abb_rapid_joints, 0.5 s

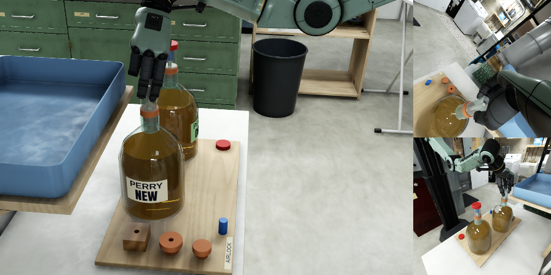R joints 6 55 52 41 -99 -93, 790 54 335, 22 5 -98, -5 100 4, 28, tips 19 34 148, 31 81 150, 7 80 149, -14 52 67. Torso joints 775. Base. Camera 649 986 780, 1 -85 -52, -100 -3 2
MoveAbsJ [6.5,55.4,52.0,41.1,-99.3,-93.3], vmax, fine, tool0;
g_MoveTo 28.1;
Set_thumb [18.5,33.6,148.2];
Set_index [31.4,81.2,149.7];
Set_middle [6.9,80.4,149.2];
Set_ring [-13.7,52.0,67.1];
Set_torso [775.1];
Set_base [0.0,0.0,0.0];

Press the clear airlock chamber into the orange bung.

MoveAbsJ [6.4,55.7,52.4,40.9,-100.3,-92.5], vmax, fine, tool0;
g_MoveTo 34.6;
Set_thumb [18.5,29.6,148.3];
Set_index [31.4,85.2,149.9];
Set_middle [6.7,84.0,149.4];
Set_base [0.1,0.0,0.0];
